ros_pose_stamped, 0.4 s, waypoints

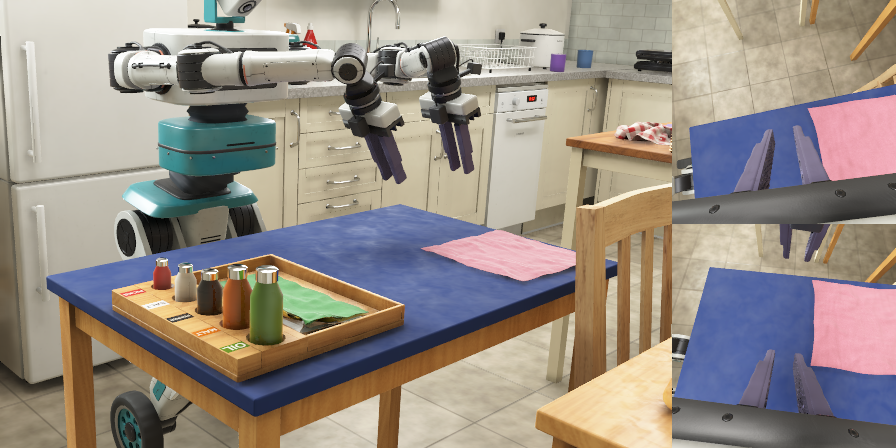R 611 42 146, 2 50 -87, 100 -4 -1, 28. L 619 247 145, 2 37 -93, 100 -4 0, 29. Base. Camera 1743 -1146 480, -71 65 -26, 67 74 3
right_pose: {position: {x: 0.6107, y: 0.0420, z: 0.1464}, orientation: {x: -0.699, y: -0.667, z: -0.183, w: 0.180}}
right_gripper: {position: 0.0278}
left_pose: {position: {x: 0.6195, y: 0.2473, z: 0.1450}, orientation: {x: -0.708, y: -0.680, z: -0.139, w: 0.131}}
left_gripper: {position: 0.0286}
base: {forward: 0.0000, left: 0.0000, turn_left: 0.000}

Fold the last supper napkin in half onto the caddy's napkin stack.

right_pose: {position: {x: 0.6110, y: 0.0394, z: 0.1464}, orientation: {x: -0.699, y: -0.667, z: -0.185, w: 0.180}}
left_pose: {position: {x: 0.6209, y: 0.2447, z: 0.1449}, orientation: {x: -0.708, y: -0.680, z: -0.140, w: 0.133}}
base: {forward: 0.0000, left: 0.0000, turn_left: 0.057}
